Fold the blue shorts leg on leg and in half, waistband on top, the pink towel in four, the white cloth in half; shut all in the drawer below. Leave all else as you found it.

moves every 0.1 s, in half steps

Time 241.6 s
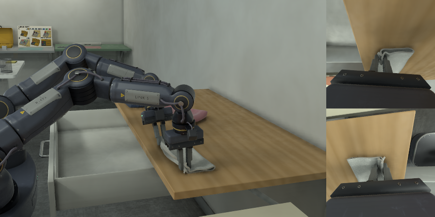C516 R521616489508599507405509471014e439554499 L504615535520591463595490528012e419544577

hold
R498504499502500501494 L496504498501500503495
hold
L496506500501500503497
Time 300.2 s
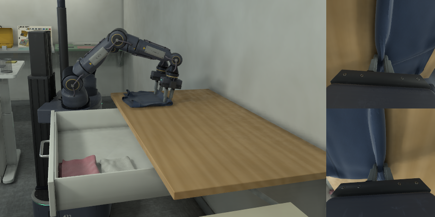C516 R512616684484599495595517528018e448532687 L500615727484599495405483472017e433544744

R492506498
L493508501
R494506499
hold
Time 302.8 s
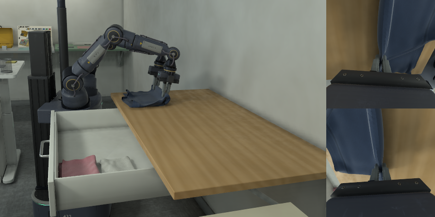C516 R509607683484599495595517528010e443528686 L496607726484599495405483472008e429539744

R484466496 L486466497
R484466496 L485466499
R485468499 L485468499
R485468499 L483468498
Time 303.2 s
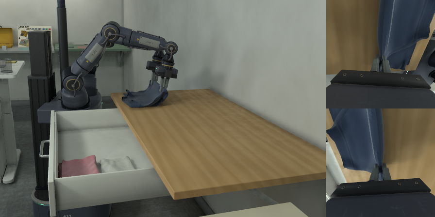C516 R506600682484599495595517528010e439524685 L493600725484599495405483472008e427536745

R484470496 L483470498
R484476496 L485476499
R487480498 L489480499
R491486500 L491486500
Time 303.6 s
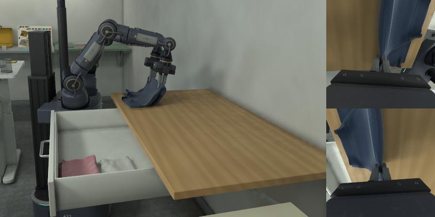C516 R503595681484599495595517528010e436522684 L491595725484599495405483472008e424534745

hold
hold
hold
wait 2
R496492500 L495492502
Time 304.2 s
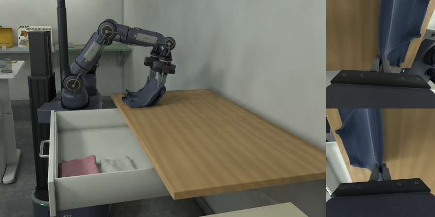C516 R503595681484599495595517528010e435521684 L491595724484599495405483472008e423534745

R491486500 L491486500
R486478497501500498500 L485478499501500498500
R481472497502500496500 L481472497502500496500
R478466496500500496500 L479466496502500496500
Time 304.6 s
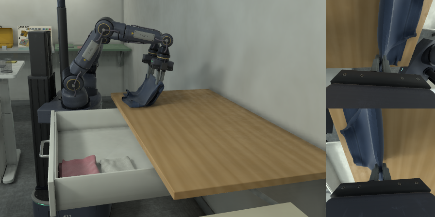C516 R500590680486599496595515528010e432519682 L488590723485599496405485472008e420531745

R478464496500500496500 L477464497500500496500
R476462495502500496500 L475464496501500494500
R474462494502500496500 L473462496
R473462496500500496500 L473462496502500496500
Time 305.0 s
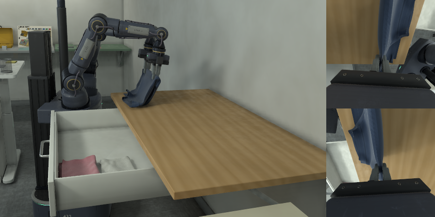C516 R495583679489599497595512528010e425515680 L483582722488599496405488472008e414528745

R473462496500500496500 L475462496503500495500
R471462495501500494500 L473462496503500495500
R472464493503500495500 L471464495503500495500
R474464494502500496500 L471466495501500494500
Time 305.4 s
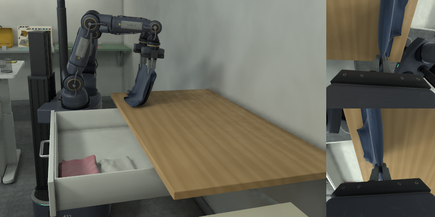C516 R490575677493600499596507528010e416512677 L477575720493600498404493472007e408524746

R473464496500500496500 L473466496500500496500
R473468496500500496500 L475468496502500496500
R478472496500500496500 L477472497502500496500
R484480496 L481478497502500496500
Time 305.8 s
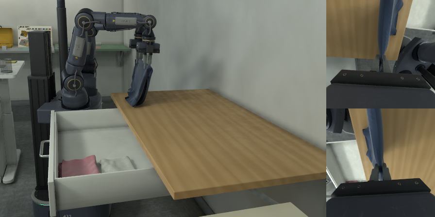C516 R485569676496600499596504528010e409510675 L472569719496600499404496472007e402522746

R487484500501500498500 L487484500
R491490500 L493492501
hold
hold
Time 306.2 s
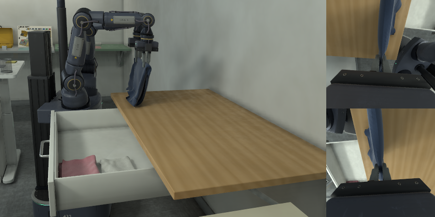C516 R484567676497600500596503528010e407509674 L471567719496600499404496472007e401521746

hold
hold
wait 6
R495494502 L495494502
R493488501 L491488500
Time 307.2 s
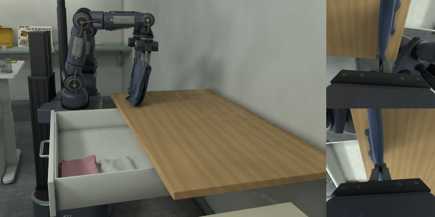C516 R483567676497600499596503528010e407509674 L471567719496600499404496472007e401521746

R489482499 L487480498499500497500
R486476497499498497500 L485476499
R481472497 L483472498501500498500
R479470496501500498500 L481470497502500496500
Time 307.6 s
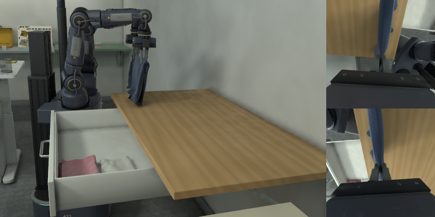C516 R481562675498600499596502528010e404509673 L468562718498600499404498472007e399520747

R479468496501500498500 L479468498
R479468496501500498500 L479468498501500498500
R481470497 L481470497501500498500
R483474498 L483476498501500498500
